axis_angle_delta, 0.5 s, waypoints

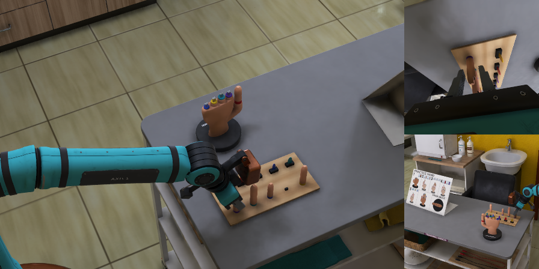R 669 93 56, 40 13 -91, -31 95 0, 32. Camera 501 -905 1480, 6 65 -75, 99 -13 -4

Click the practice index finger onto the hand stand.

position: 0.0 0.0 1.3; rotation: -0.14 -0.12 0.98 0.2; gripper: 0.0
